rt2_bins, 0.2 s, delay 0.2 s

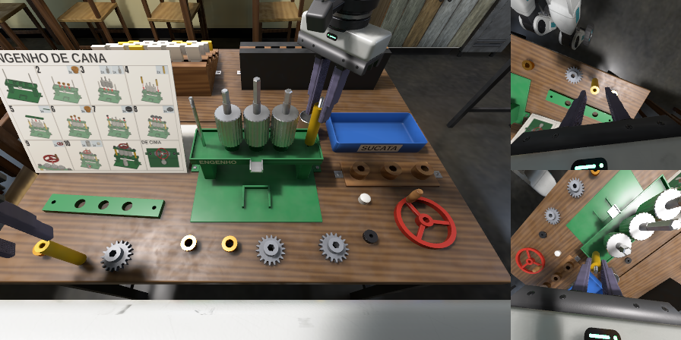R 501 -130 207, 0 0 -100, 76 65 0, 23. L 257 388 138, 0 0 -100, -50 86 0, 46. Base. Head 0 55. Camera 142 0 510, 57 0 -82, 0 -100 0

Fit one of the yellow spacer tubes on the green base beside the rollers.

0 128 128 127 128 128 128 189 128 128 128 128 128 128 164 128 128 128 128 128
